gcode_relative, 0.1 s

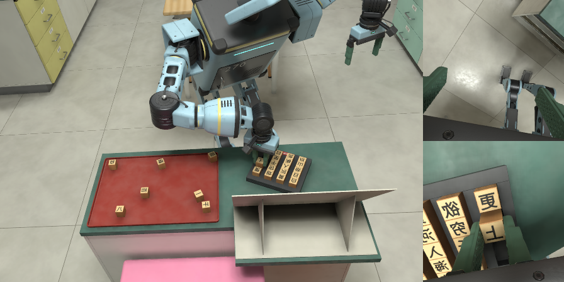R 514 -152 58, -1 -1 -100, -76 -65 1, 25. L 413 312 282, 0 0 -100, 0 -100 0, 110. Base. Camera 1286 -592 1056, -67 23 -71, 40 91 -8

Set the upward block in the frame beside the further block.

T1 G91 G1 X1.1 Y-1.0 Z-1.9 A0.0 B0.0 C0.0 S0.0
